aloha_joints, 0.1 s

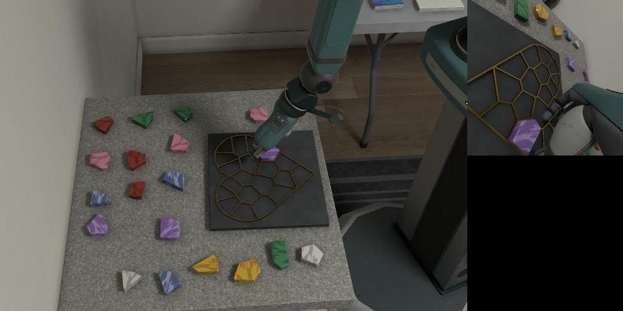R joints 14 45 129 -27 -42, 479 -117 51, -5 -41 -91, 93 32 -19, 38, tips 15 10 125, 15 81 125, 6 44 67. Torso joints 787. Base. Camera 887 651 1063, -25 -59 -77, -92 39 0
[0.246, 0.785, 2.256, -0.467, -0.736, 0.39, 0.015, 0.010, 0.125, 0.015, 0.081, 0.125, 0.006, 0.044, 0.067, 0.787, 0.000, 0.000, 0.000]

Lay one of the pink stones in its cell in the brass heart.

[0.254, 0.744, 2.244, -0.394, -0.701, 0.36, 0.015, 0.012, 0.125, 0.015, 0.082, 0.125, 0.006, 0.043, 0.073, 0.787, 0.000, 0.000, 0.000]
